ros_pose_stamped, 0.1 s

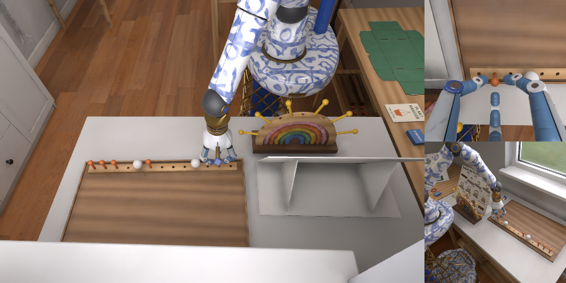R 452 -231 74, 1 -1 -100, -47 -88 0, 33, tips 0 -24 147, 22 13 147, -21 12 147. Base. Camera 945 -197 836, -59 -6 -81, -4 100 -4
pose: {position: {x: 0.4522, y: -0.2313, z: 0.0742}, orientation: {x: 0.971, y: -0.240, z: 0.004, w: 0.002}}
gripper: {position: 0.0328}
thumb: {thumb_x: 0.0000, thumb_y: -0.0235, thumb_z: 0.1470}
index: {index_x: 0.0217, index_y: 0.0126, index_z: 0.1466}
middle: {middle_x: -0.0214, middle_y: 0.0121, middle_z: 0.1470}
base: {forward: 0.0000, left: 0.0000, turn_left: 0.000}

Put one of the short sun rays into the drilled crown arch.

pose: {position: {x: 0.4529, y: -0.2306, z: 0.0540}, orientation: {x: 0.971, y: -0.240, z: 0.004, w: 0.002}}
gripper: {position: 0.0229}
thumb: {thumb_x: 0.0000, thumb_y: -0.0175, thumb_z: 0.1470}
index: {index_x: 0.0177, index_y: 0.0096, index_z: 0.1466}
middle: {middle_x: -0.0164, middle_y: 0.0091, middle_z: 0.1470}
base: {forward: 0.0000, left: 0.0001, turn_left: 0.000}
